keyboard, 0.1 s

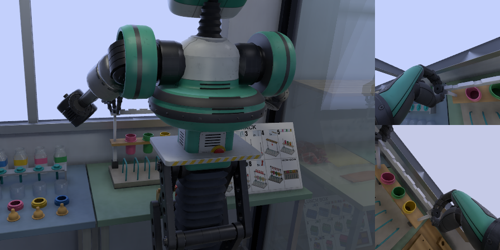R -2 433 1601, 1 100 0, -64 0 77, 20, tips 16 31 123, 24 65 125, 6 66 125, -10 41 64, -21 39 57. L -285 435 1503, 1 100 0, 64 0 -77, 21, tips 15 -28 125, 23 -64 125, 6 -66 126, -10 -40 65, -21 -39 59. Base. Camera 724, 2 31 95, 100 -6 0

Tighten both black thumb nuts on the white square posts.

R> x16 middle 0 -2 0 ring 0 0 -1 L> x16 thumb 0 4 3 index 0 -2 1 middle 0 -2 1
